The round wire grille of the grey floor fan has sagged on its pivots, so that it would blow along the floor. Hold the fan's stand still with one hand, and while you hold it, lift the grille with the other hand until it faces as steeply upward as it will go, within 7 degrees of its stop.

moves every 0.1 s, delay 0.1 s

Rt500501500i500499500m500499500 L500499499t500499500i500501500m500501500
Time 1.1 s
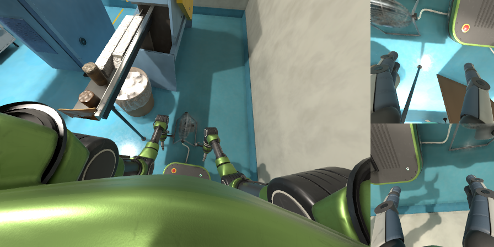C566 R544749303500600500514500599126t500425646i512574647m488574647e562656244 L465745323500600500486500401126t500575645i512426647m488426647e455656261

R499498504501498501500t500509500i500491500m500491500 L501499500501501501500t500491500i500509500m500509500
R497495512503496502500t500509502i500497501m500497501 L503500502502502502500t500488500i500512500m500512500
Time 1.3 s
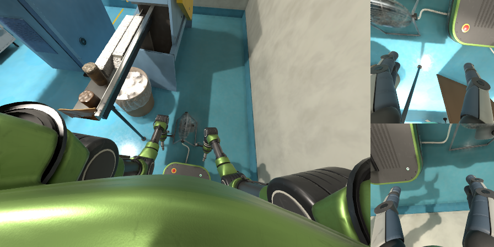C566 R544749303500600500514500599126t500426646i512573647m488573647e562656244 L465745323500600500486500401126t500574646i512427647m488427647e455656261

R493490525505491503500t500516504i500489503m500489503 L506500505503504505500t500489500i500511500m500511500
R489485539508487505500t500503499i500497499m500497499 L510499507504506507500t500489500i500511500m500511500
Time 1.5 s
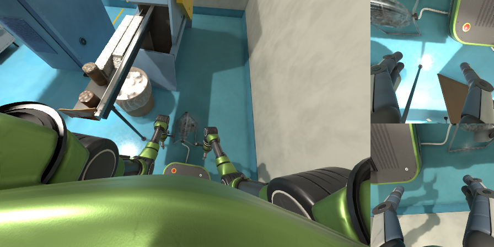C566 R544748305499600502512499599118t500433647i512569648m488569648e562656244 L465745323499600501484501401112t500565646i512436647m488436647e455656261

R486480548509483506500t500499498i500499499m500499499 L512499509506508509500t500489500i500511500m500511500
R484477551510482507500t500497497i500501498m500501498 L514498510507509509500t500489500i500511500m500511500
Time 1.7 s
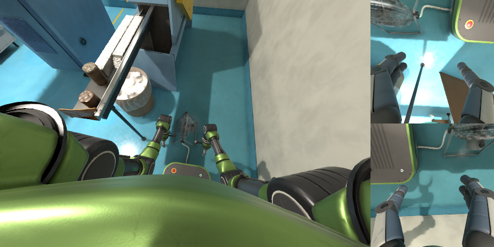C566 R541745314494600507501493600110t500437647i512564648m488564648e561656250 L467745325493600505479503402095t500557646i512444647m488444647e456656262

R484475551510481506500t500501500i500499500m500499500 L516497510508510509500t500489500i500511500m500511500
R483474550511480506500t500517502i500487502m500487502 L517497510508510509500t500489500i500511500m500511500
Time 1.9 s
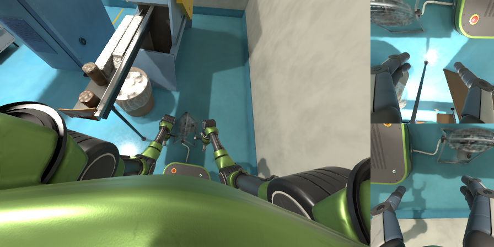C566 R539742321490599511493489599111t500436646i512564647m488564647e560656252 L469745326489599508475505403085t500552646i512449647m488449647e456656262

R483472549511480506500t500501500i500498500m500498500 L519496510508509508500t500489500i500511500m500511500
R483470547510480505500t500508501i500494501m500494501 L519496510509509508500t500497500i500503500m500503500
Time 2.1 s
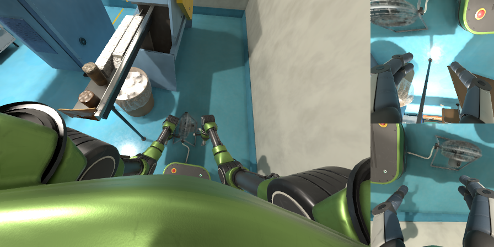C566 R535737331484597516480481596096t500445647i512558648m488558648e559654259 L472744329483597515468509406068t500543646i512458647m488458647e457656263

R483468546509480504500t500492498i500504498m500504498 L521495510509509507500t500484498i500512499m500512499
R483467545509479504500 L522494509509510507500t500498500i500502500m500502500
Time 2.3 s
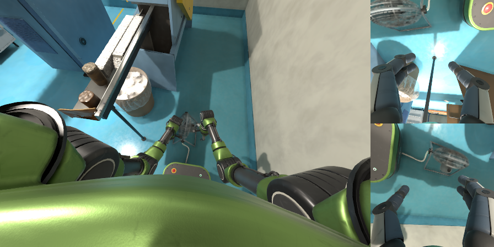C566 R532731339479596519469475592097t500444647i512558648m488558648e557653263 L475744331480596520463512408061t500539646i512461647m488461647e458656264

R483466543509479504500 L523493509510510506500t500484497i500513498m500513498
R483464542509479503500 L524493508510510506500t500503500i500499500m500499500
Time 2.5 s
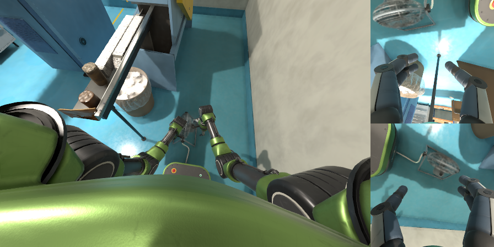C566 R529726347475594521459470586106t500438646i512561647m488561647e556652268 L479742333477594527457515411051t500534645i512465646m488465646e459656264

R483463540509479503500 L525493507510509505500
R483461539509479502500 L527492507510509505500
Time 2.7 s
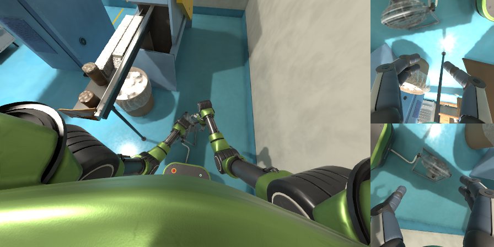C566 R527721352471593522452466581107t500437645i512561646m488561646e555651270 L482742334476592532453518414049t500533645i512467646m488467646e460656264

R484460537508479502500 L528491506511510505500
R484459536508479501500 L529491505511510504500
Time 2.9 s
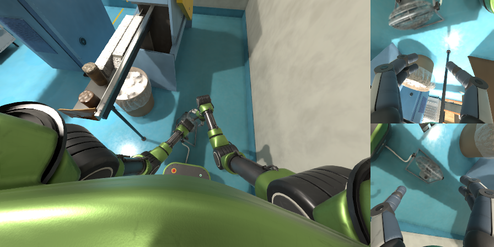C566 R524715359467592523443461572107t500437645i512562646m488562646e554649274 L487740335475589538448521417056t500537645i512464646m488464646e461656264

R484458534508478500500 L530491503511510503500
R484457532508478500500 L531490502511510503500t500501500
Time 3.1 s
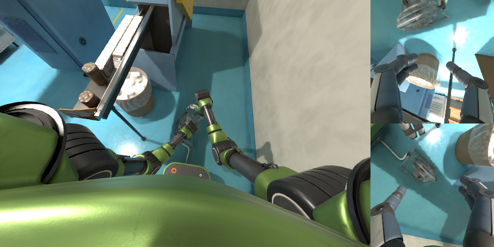C566 R520706366463590523433457560107t500437645i512562646m488562646e551646281 L493738337475585547441526423057t500537645i512464647m488464647e463656264

R485456531507478499500 L532489500511510502500
R487455530507479499500 L533489500512510502500
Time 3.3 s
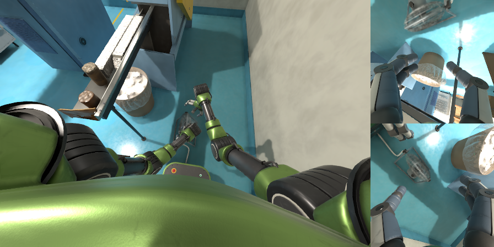C566 R518701370461589522427455552107t500437645i512562646m488562646e551645283 L497737337476582552438528427057t500538645i512464647m488464647e463656264

R487454528507479498500 L534488499512510501500
R488452527507478497500 L534488497511510501500
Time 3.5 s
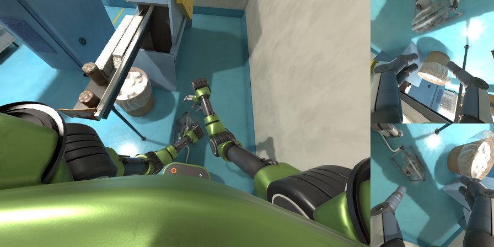C566 R515692376458589520420454538107t500437645i512562646m488562646e548641289 L504735338479577560432533434057t500538645i512464647m488464647e465655264

R489452525507479497500 L534488496511510500500
R490453522506480497500 L533488494510510500500
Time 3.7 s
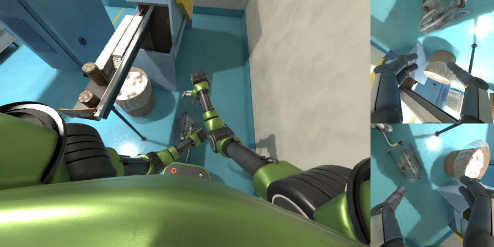C566 R513684381458589518415454526107t500437645i512562646m488562646e546637293 L510733337483573566428537441057t500538645i512464647m488464647e466655263

R492460518505483497500 L529490494509508500500
R494469513504487497500 L522492495507506500500
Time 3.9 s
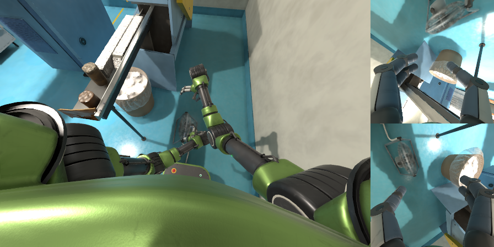C566 R512678384457589517413455517107t500437645i512562646m488562646e546636295 L514731337485570570426539445057t500538645i512464647m488464647e467655263

R496481507502492498500 L514495496504504499500
R498490503501496499500 L507497498502502499500
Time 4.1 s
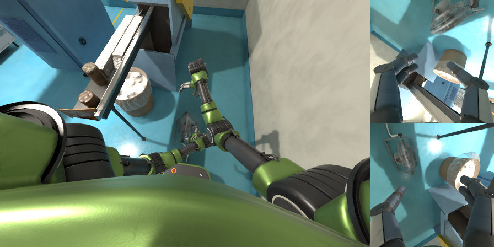C566 R511673386458589515411456509107t500437645i512562646m488562646e544633299 L518730336488567573424541450057t500538645i512464647m488464647e468655263

hold
hold
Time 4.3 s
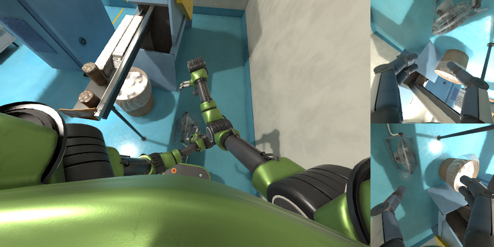C566 R510672386458589515410456508107t500437645i512562646m488562646e544632299 L519730336489566574424542451057t500538645i512464647m488464647e468655263

L500499499
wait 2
R500499499
hold
R500498499 L500499499
hold
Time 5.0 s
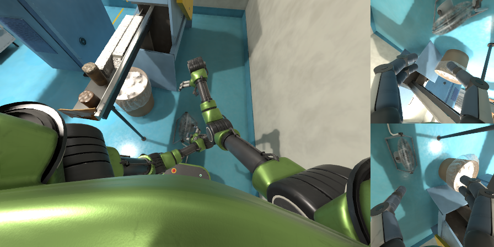C566 R510672386458589515410456508107t500437645i512562646m488562646e544632299 L519729336489566574424542451057t500538645i512464647m488464647e468655263

hold
hold
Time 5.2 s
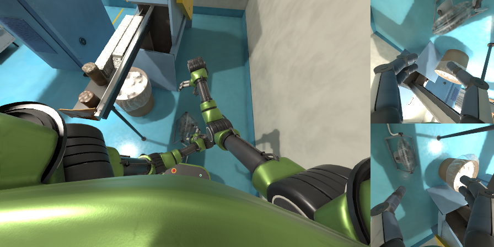C566 R510672386458589515410456508107t500437645i512562646m488562646e544632299 L519729336489566574424542451057t500538645i512464647m488464647e468655263

hold
R500501499 L499501499
R500505498e500505500 L499504499e500505500
R500509498e500510500 L500509499e500510500
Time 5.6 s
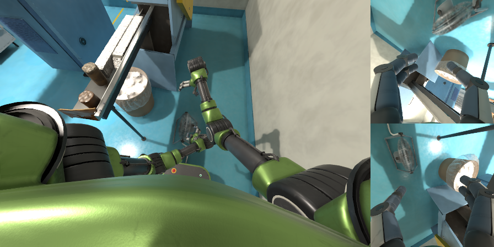C566 R510672386458589515410456508107t500437645i512562646m488562646e544632299 L519730336489566574424542451057t500538645i512464647m488464647e468655263

R500513499e500514500 L500513499e501515500
R500516499e500517501 L500517499e501518501
